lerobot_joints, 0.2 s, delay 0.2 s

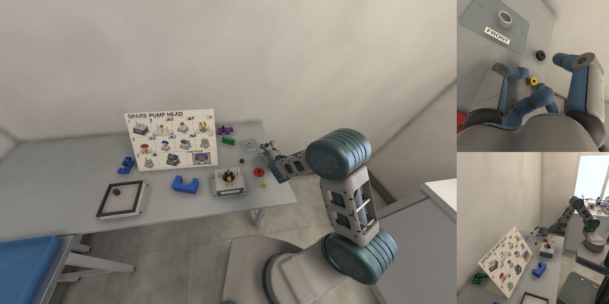R joints 55 -98 35 127 33 -26 129, 616 62 882, 81 9 -57, 10 -99 -1, 29, tips 0 -24 158, 62 0 158, 0 24 157, 24 0 98. Torso joints 574. Base. Head 12 49. Camera 17 179 1543, 65 13 -75, 20 -98 0
{"j1.pos": 55.0, "j2.pos": -97.7, "j3.pos": 34.6, "j4.pos": 126.6, "j5.pos": 32.8, "j6.pos": -25.9, "j7.pos": 129.2, "grip.pos": 18, "thumb_x.pos": 0.0, "thumb_y.pos": -23.8, "thumb_z.pos": 157.5, "index_x.pos": 61.6, "index_y.pos": 0.0, "index_z.pos": 157.6, "middle_x.pos": 0.0, "middle_y.pos": 23.7, "middle_z.pos": 157.3, "ring_x.pos": 23.5, "ring_y.pos": 0.0, "ring_z.pos": 98.4, "t1.pos": 573.7, "forward.pos": 0.0, "left.pos": 0.0, "turn_left.pos": 0.0, "pan.pos": 11.6, "tilt.pos": 48.7}

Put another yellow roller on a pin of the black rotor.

{"j1.pos": 55.0, "j2.pos": -97.8, "j3.pos": 35.3, "j4.pos": 126.4, "j5.pos": 32.9, "j6.pos": -26.3, "j7.pos": 129.5, "grip.pos": 17, "thumb_x.pos": 0.0, "thumb_y.pos": -19.8, "thumb_z.pos": 157.5, "index_x.pos": 61.9, "index_y.pos": 0.0, "index_z.pos": 157.6, "middle_x.pos": 0.0, "middle_y.pos": 21.3, "middle_z.pos": 157.8, "ring_x.pos": 23.4, "ring_y.pos": 0.0, "ring_z.pos": 98.9, "t1.pos": 573.7, "forward.pos": 0.0, "left.pos": 0.0, "turn_left.pos": 0.0, "pan.pos": 11.5, "tilt.pos": 48.7}
